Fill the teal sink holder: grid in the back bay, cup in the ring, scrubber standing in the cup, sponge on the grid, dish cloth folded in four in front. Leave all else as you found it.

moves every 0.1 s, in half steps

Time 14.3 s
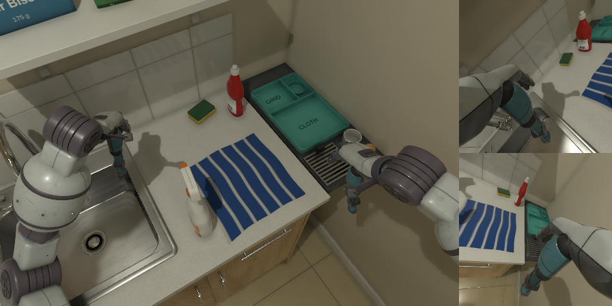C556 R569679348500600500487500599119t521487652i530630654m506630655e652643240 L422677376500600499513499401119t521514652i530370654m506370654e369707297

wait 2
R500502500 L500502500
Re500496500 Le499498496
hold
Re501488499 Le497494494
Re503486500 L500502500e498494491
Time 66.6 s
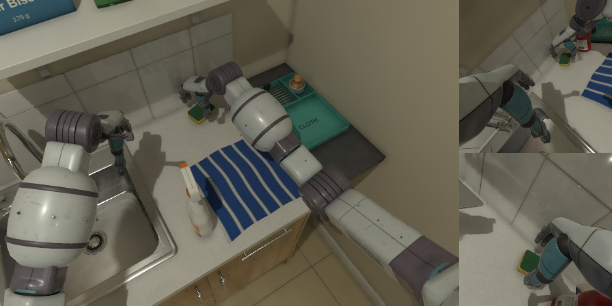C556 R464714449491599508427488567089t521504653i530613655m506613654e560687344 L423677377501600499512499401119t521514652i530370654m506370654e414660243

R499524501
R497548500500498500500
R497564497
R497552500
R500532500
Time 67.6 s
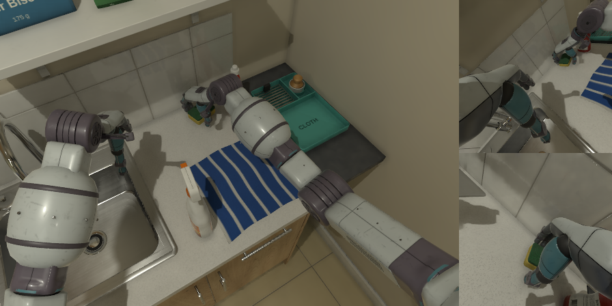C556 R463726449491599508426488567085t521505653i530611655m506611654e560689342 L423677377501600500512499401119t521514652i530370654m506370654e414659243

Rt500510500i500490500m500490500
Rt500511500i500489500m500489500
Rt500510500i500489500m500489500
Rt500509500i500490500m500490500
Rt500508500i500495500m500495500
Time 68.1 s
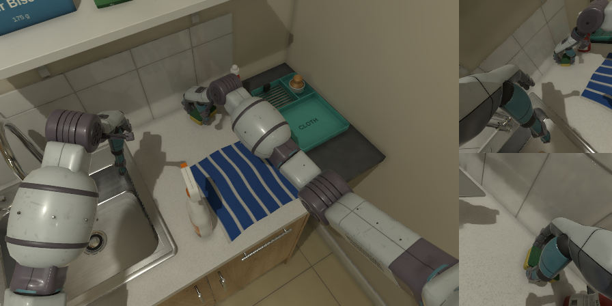C556 R463726449491599508426488567055t521519654i530594655m506594655e560689342 L423677377501600500512499401119t521514652i530370654m506370654e414659243

Rt500503500i500496500m500495500
Rt500504500
Rt500505500
Rt500501500i500499500m500499500
Rt500505499i500496499m500497499
Rt501509499i500493499m500495499
R501486499t501512498i500492499
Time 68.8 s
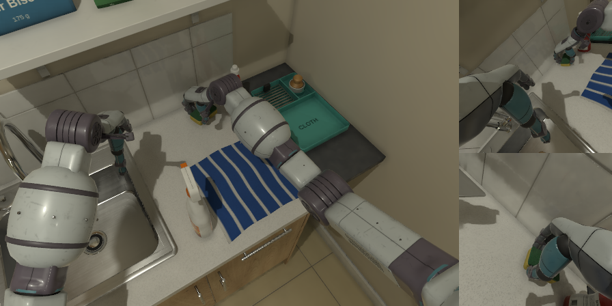C556 R463726449491599508426488567048t522522653i530590654m506591655e560689342 L423677377501600499512499401119t521514652i530370654m506370654e414659243

R505462493
R521442481t500510498i500494499m500495499
R544442465500504500500t500507499i500496499
R572458448499506501500t500505500i500497500
R592478435499510501500t500503500i500499500m500497499
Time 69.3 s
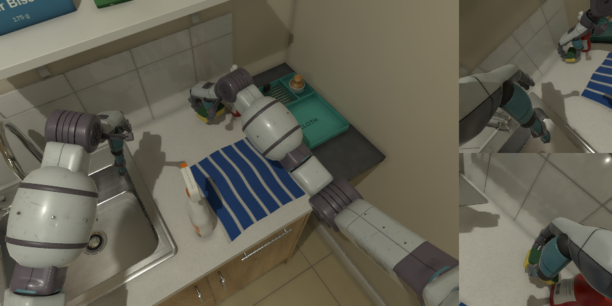C556 R473714441491599509428487569042t522526653i530587654m505589654e568695340 L423678377501600499512499401119t521514652i530370654m506370654e414659243

R601490429499510501500t500502500
R605494431500512500500m500497500
R607492448500512500500
R608494466499514499500t500503500i500499500m500498500
R609496495497516500500
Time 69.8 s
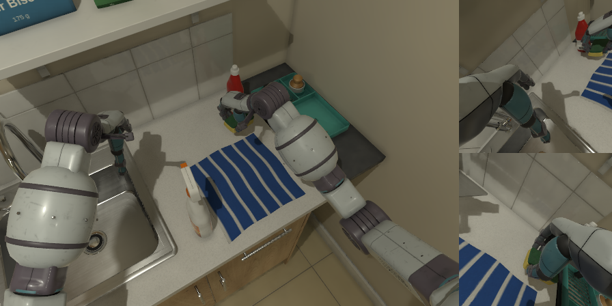C556 R499712428491599512437485576045t522523654i530588654m505589655e591711330 L423677377501600500512500401119t521514652i530370654m506370654e414659243

R611498520497516500500t500503500
R609498544497516500500
R604498562499516499500
R586502576499514499500t500504499
R569506586499512499500
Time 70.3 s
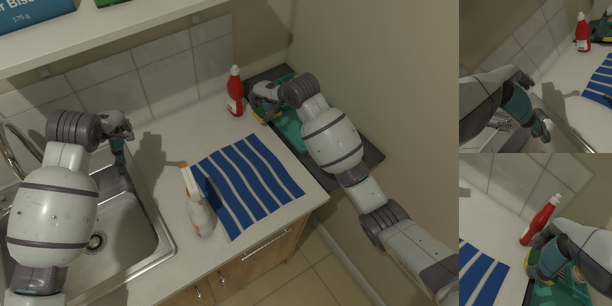C556 R524711442492599511447486584046t522522654i530588655m505589655e604710331 L423677377501600500512500401119t521514652i530370654m506370654e414659243

R545508597499508499500i500499500
R527510606
R511512604500502497500
R503510586
R500506557
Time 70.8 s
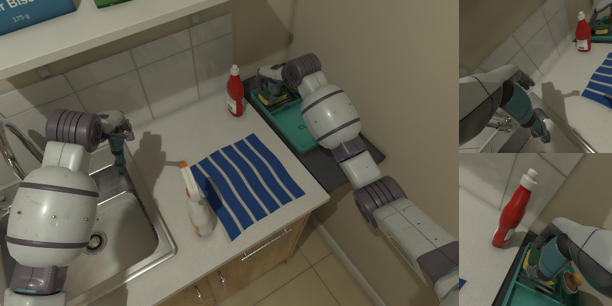C556 R529714466494599510449489585047t522522653i530589655m505589655e599698343 L423677377501600499512499401119t521514652i530370654m506370654e414659243

R500502524
hold
hold
hold
hold
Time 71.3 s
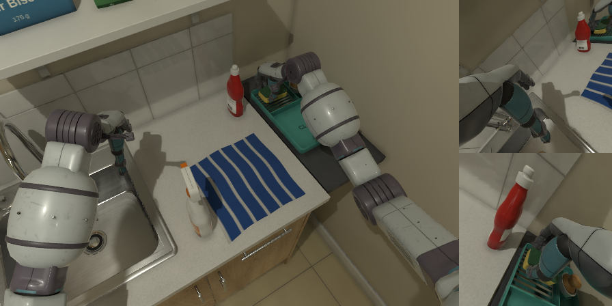C556 R529714467494599511449487585047t522522653i530589655m505589655e598696344 L423677377501600500512499401119t521514652i530370654m506370654e414659243

hold
hold
R503518500
R504536499
R504546499
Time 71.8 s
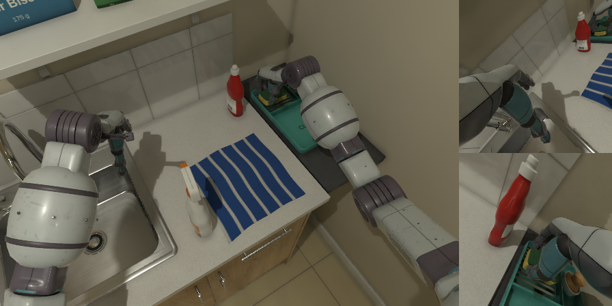C556 R530718467494599511449488585047t522522653i530589655m505589655e598697344 L423677377501600500512499401119t521514652i530370654m506370654e414659243

R501536501
R499522501
hold
hold
hold
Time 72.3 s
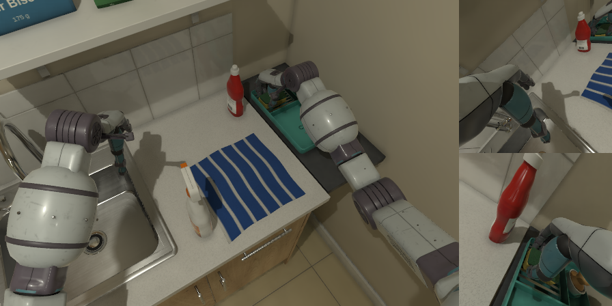C556 R530723467494599511449487585047t522522653i530589655m505589655e598699342 L423677377501600500512499401119t521514652i530370654m506370654e414659243

hold
Le508514506
Le523538514
Le540558523
Le547564527
Le553560531
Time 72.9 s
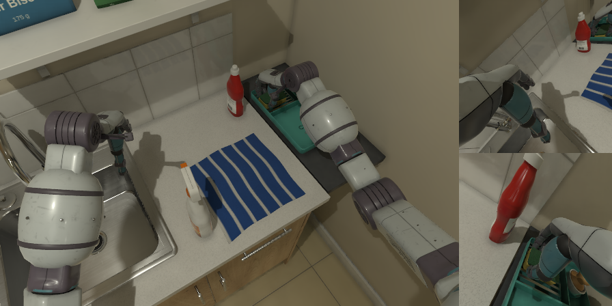C556 R530722467494599511449487585047t522522653i530589655m505589655e598699342 L423677377501600500512500401119t521514652i530370654m506370654e420669247

Le555558533
Le559552535
Le561550537
Le565544538
Le568540541
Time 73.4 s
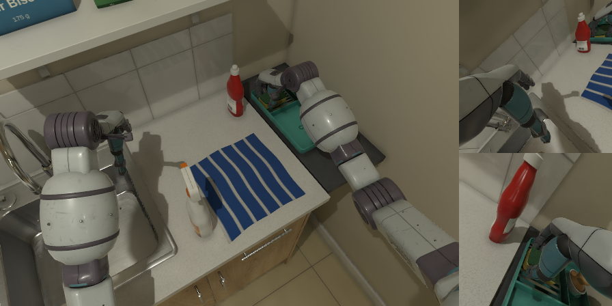C556 R530723467494599511449487585047t522522653i530589655m505589655e598699342 L423677377502600500512500401119t521514652i530370654m506370654e434682255

Le570534541
Le572530543
L500502500e572526543
Le554516532
hold
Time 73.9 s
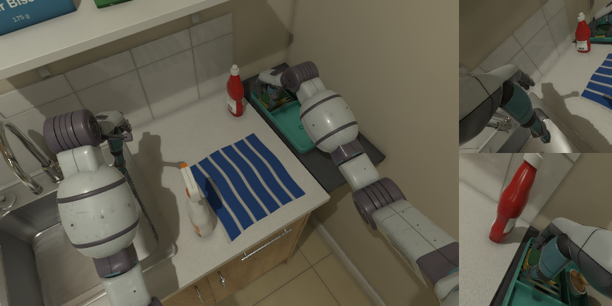C556 R530723467494599511449487585047t522522653i530589655m505589655e598699342 L423678377502600500512500401119t521514652i530370654m506370654e451690265

hold
L500500500
hold
hold
Rt500503500i500499500m501499500 L521482502510494502500t500498501i500502501m500502500e491510484
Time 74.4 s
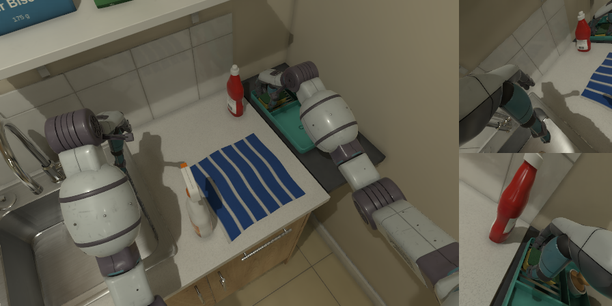C556 R530723467494599511449487585047t522522653i530589655m505589655e598699342 L423677377501600500512500401119t521514652i530370654m506370654e452690265

Rt500498500i500505500m500504500 L542466502521488505500t500495501i500506501m500506500e479518465
R501500499t500492500i500513500m500513500 L561452501529484508500t500492501i500508501m500509500e471522453
Rt500489500i500516500m500516499 L568450500531484510500t500490501i500509500m500511500e469518455
Rt500490500i500513500m500513499 L571452503532482508500t500489500i500509500m500511500e468512459
R500496500t500494500i500506500 L572452504529482508500t500489500i500510500m500511500e466502466
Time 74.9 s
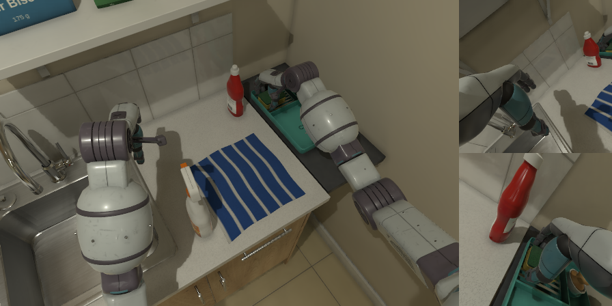C556 R530723467494599511449487585074t522511653i530605655m506605655e598699342 L436667378492597521524523406098t522501654i530383655m506383654e445694256

R500474503t500498500m500502500 L573456503527482508500t500489500i500510500m500510500e467490476
R500450500 L578460502522482509500t500490500i500511500m500510500e472482488
R499440484499500499500m500499500 L584472496515482508500t500489500i500511500m500511500e487482504
R500448462t500502500m500498500 L589480494507480505500t500490500i500511500m500511500e489470521
R501474431496498498500t500506500i500497500m500495500 L597498490496480501500t500492500i500504500m500505500e483448532
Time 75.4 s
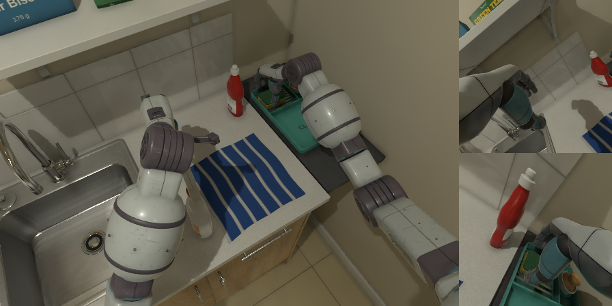C556 R530712464494599511449488585077t522509653i530607655m506607654e599698343 L456658379480592535537540416064t522485653i530400655m506400655e440690254

R501496404496498498500t500509500i500493500m500492500 L598512486486480497500t500498500i500504500m500505500e476426541
R500510388494498497500t500509500i500490500m500495500 L587534482480482494500t500498500e479428539
R499512384492500497500t500503500i500496500m500495500 L573554482478484491500i500503500m500502500e486446532
R499510384492500497500t500503500i500496500m500495500e526550446 L552574482478490491500t500490499i500508499m500503499e494472517
R498508382492498497500t500499500m500499500e524546446 L539586486481494491500t500499500i500501500m499500500e507506502
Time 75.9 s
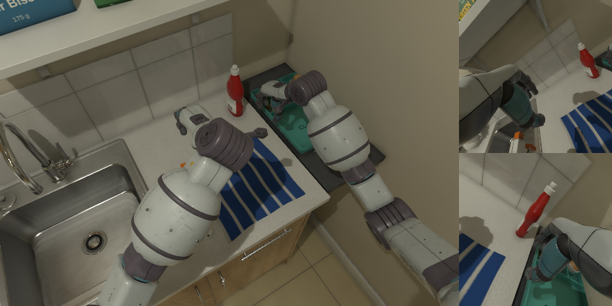C556 R530713440496600507449491585060t522518653i530599655m506599655e608710331 L475666374480596520550528418056t522480653i530405655m506404654e435676262

R498512382493498495500t500504499i500495499m500499499 L525602485482498489500m500499500e515534486
R498510382493498495500t500501500i500498500m500499500 L519608485483500491500e516548479
R499510384492500497500t500501500i500498500 L512610486485500492500e515548475
R501512385492500497500t500504500i500497500m500497500 L512612486485500492500i500499500e517548474
R499510395493498495500t500501500i500501500m500499500 L513612488486500491500e517546474
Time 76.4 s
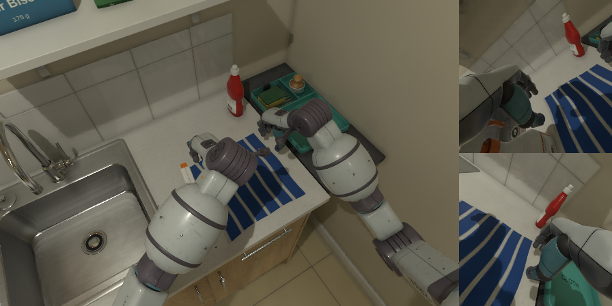C556 R531715408498600503448497585054t522521653i530594655m506596654e615721316 L481695370487599504553510416055t522479653i530405655m506404654e439686257

R499508411494498497500 L513608488488502492500e515542475
R499506446 L510598488489502494500e515538478
R499504479496500498500 L509576492490500495500e512528484
Rt500499500 L504544496494500497500
hold
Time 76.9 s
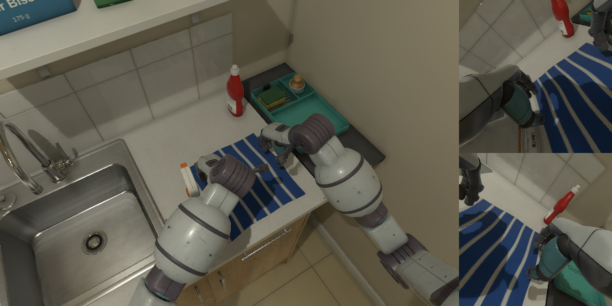C556 R531716396500600501448499585054t522521653i530595655m506595654e617724311 L483715367492600495553500415055t522480653i530405655m506404654e443694253

L500502500
hold
hold
R500500500
hold
hold
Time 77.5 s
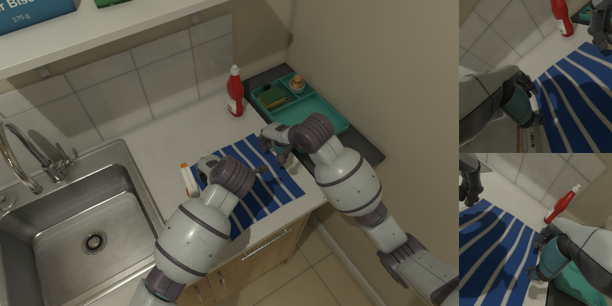C556 R531716396500600500448500585054t522521653i530596655m506595654e617723311 L484716367492600495553500415055t522480653i530405655m506404654e442694252

Le511512498
Le533534494
Le550550492
Le558554493
Le561552493
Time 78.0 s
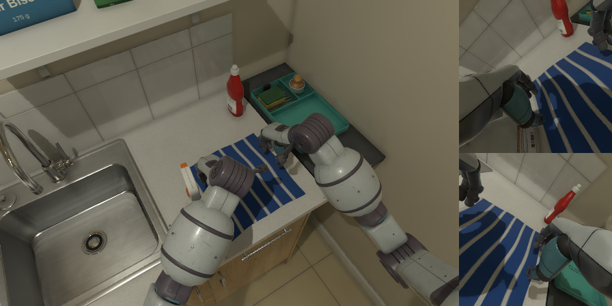C556 R531717396500600500448500585054t522521653i530596655m506595654e617723311 L484716367493600495553500415055t522480653i530405655m506404654e451702251

Le565548494
Le554538497
hold
hold
hold
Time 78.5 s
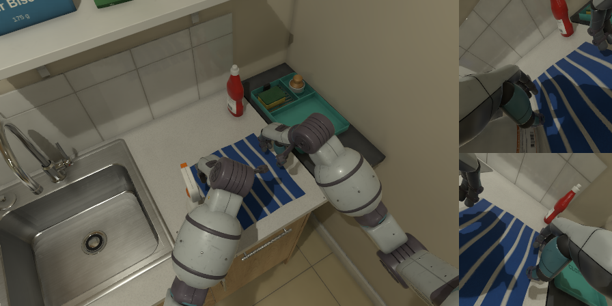C556 R531716396500600500448500585054t522521653i530596655m506595654e617723311 L484716367492600495553500415055t522480653i530405655m506404654e461710250

hold
hold
hold
R501516499 L501516499
R502538496 L502538496
R503556494 L502556493499500499500
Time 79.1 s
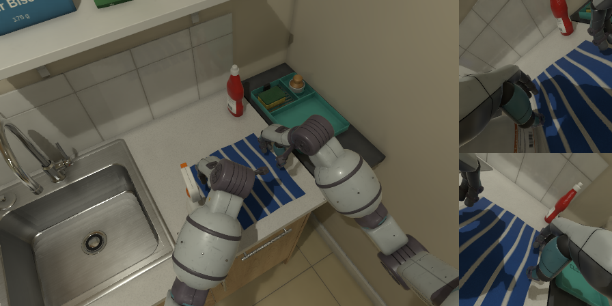C556 R531720396500600500448500585054t522521653i530596655m506595654e617724309 L484719367492600495553500415055t522480653i530405655m506404654e461711249

R502554496 L502556496
R501540499 L500540497
R501524499 L500526497
R500510500 L499510499
R500508500 L500508500
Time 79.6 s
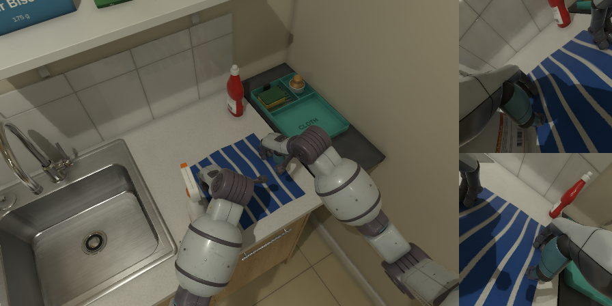C556 R531728395500600500448500585054t522521653i530596655m506595654e619726305 L484728366493600495553499415055t522480653i530405655m506404654e462714245

R500508500 L500508500
R501510499 L500508500
hold
R500510500
L499506501
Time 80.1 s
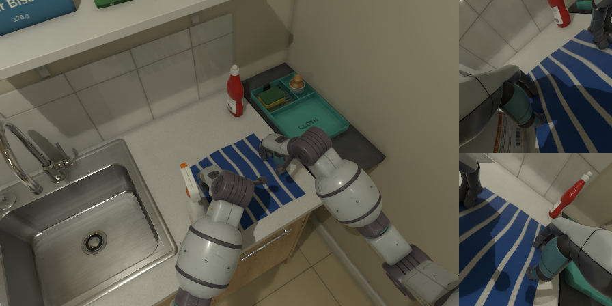C556 R531729395500600501448499585054t522521653i530596655m506595654e620727304 L484729366493600496553500415055t522480653i530404655m506404654e462714244

Rt500499500
Ri501499499
Rt500502500i500497500m500498500 L500506500t500497500i500503500m500502500
R501506499t500505500i500496500m500499500 L500506497i500502500m500501500
R503506497499500499500t501513498i500492499m500496499 L503506494t500489498i500507499m500503499
R505506493t501521497i500486498m500493499 L503506494t501481497i500513498m500506499
R505506493t501520496i500485498m500492499 L505506493t501478496i500516498m500507499
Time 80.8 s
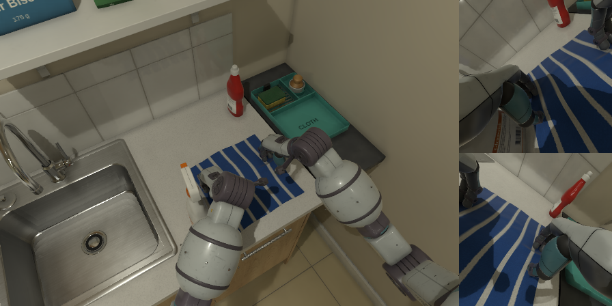C556 R531729394500600500448500585037t522533652i530590654m506591653e620727304 L484729365493600496553500415040t522469652i529409654m506408654e462715244

R505504493t501515497i500487498m500493499 L505504493t501483497i500513498m500507499
R504504496t501510497i500490498m500493499 L505504493t501491498i500509499m500506499
R504502496t500507499i500493499m500494500 L505502493t501492498i500508498m500507499
R505502493t500501500i500497500 L505502493t500494499i500507499m500507500
R505502493497500500500t498484505i500509503m500504502 L505502493t500494499i500506499m500506500
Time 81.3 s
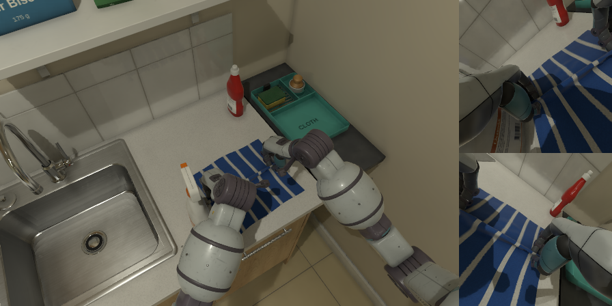C556 R532729393500600500448500585007t523550648i530575651m506581652e621727303 L485730363493600495553500415009t523451648i529425651m506418652e463716243

R505502493t498487505i500507503m500502502 L505500493t500495499i500505500m500505500
R505502493t499493504i500503503m500498502 L505502493t500494498i500506499m500505499
R505506493499500499500t500502501i500499501 L503502494t500494499i500506499m500505500
R505508493t500504500i500496500m500495500 L503502494t501493498i500506498
R505508493t500505500i500494500m500494500 L503502494t501492498i500507498m500503500
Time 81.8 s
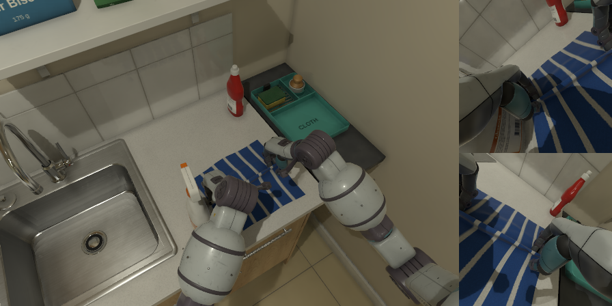C556 R534729391500600500448500585019t522540653i530579655m506579655e622727302 L486729362493600495553500415000t523448649i530428652m506426652e463716242

R505508493t500504500 L503504494t501491497i500509497m500503499
R505508493t500504500i500495500m500495500 L503504494
R505508493t500504500i500494500m500494500 L505504493497500500500t501491497m500502499
R505508493t500504500m500494500 L503504494i499510497m500502500
Rt500504500i500495500m500494500 L503504497
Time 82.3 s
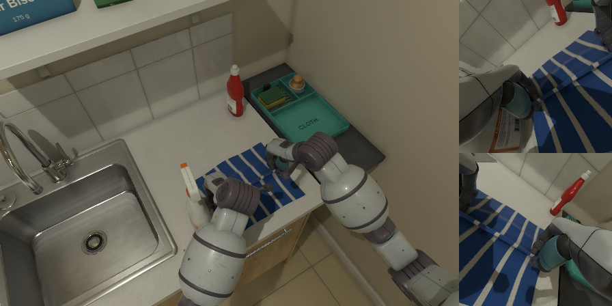C556 R535729389500600500448500585004t522546653i530571655m506570655e623728301 L487729360493600495553499415000t523447649i530428653m506430651e463717241

Rt500504500i500494500m500494500 Lt501491497
Rt500505500i500499500m500494500 L500502500t501490497i500511497m500501500
R499508499t500506499m500494499
Rt500506499i500501499m500495499 Lt501489496i500512496m500502500
Rt500506498i500495498m500498498 Lt501488496i500513496
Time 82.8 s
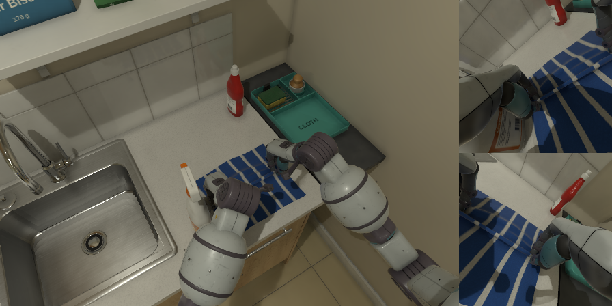C556 R535728389500600499448501585000t522550654i530569655m506563655e623728301 L488729360493600494553499415000t523447650i530428653m506431652e463717241

R500506500t501514495i500489496m501496497
Rt502521491i499484494m501493496 Lm500502500
Rt502523491i499483494 Lt501487495i499513495
Rt502523491 Li499514495m500502499
Lm500502499
R500506500
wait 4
R500492503503500500500 L498492504504500502500
R500472506507500505500 L498470507508500506500
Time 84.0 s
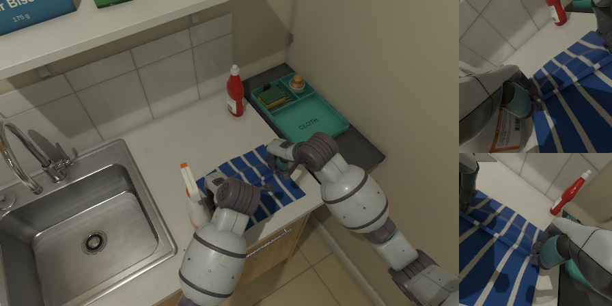C556 R535728389500600500448501585000t522550653i530567655m506562654e623728301 L488729360493600495553500415000t522447651i530429654m506433652e463717241

R498452510512500508500 L498450510512500508500t501486495
R498444510514500509500 L498442510514500509500e485484511
R498462507511500506500 L498462504510500505500
R498482504 L497484503i500515495
L499500501500500500500
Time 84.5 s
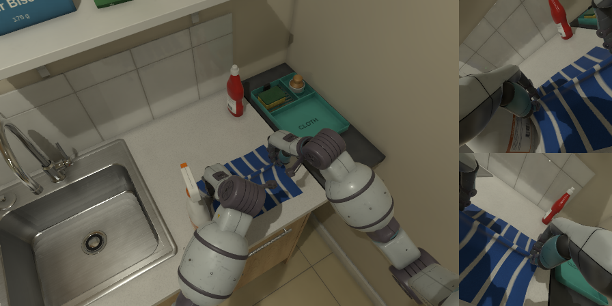C556 R534718391495599509448490585000t522550653i530567655m506562654e624727302 L487718362488599504553510416000t522447651i530429654m506433652e461715243

R501502501 Lt501486494m500502499
Lm500503499
hold
Lt501485494
hold
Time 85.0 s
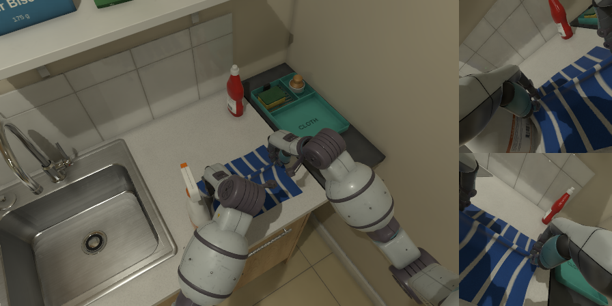C556 R534718392495600509448490585000t522550653i530567655m506562654e624727302 L487719362487599504553510416000t522447651i531429655m506434652e461715243

hold
R495488518508498506500 L497488514508498506500
R489474538518494511500 L495472529519496512500
R485462552525494515500 L491462541525494515500
R485462555526492517500 L491462544526492517500
R485462555525492518500 L491462544525492518500
